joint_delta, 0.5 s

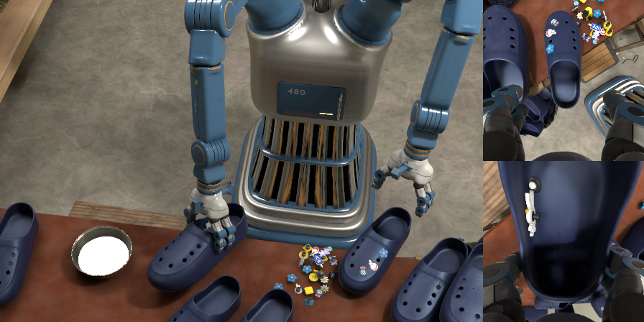R joints 3 67 -10 84 -58 8 -6, 610 -210 98, 39 -1 -92, 55 80 23, 93, tips 0 -58 116, 15 56 118, -15 58 118. L joints 13 43 -6 113 -14 4 54, 488 244 176, 31 -15 -94, -50 -86 -3, 103, tips 0 64 116, 15 -62 118, -16 -62 118. Torso joints 55. Camera 1666 46 1613, -65 -10 -76, -15 99 -1

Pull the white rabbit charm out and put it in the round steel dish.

R534549603354503776349485t500527498i500477499m500477499 L500500500500500500500501t500500500i500499500m500500500
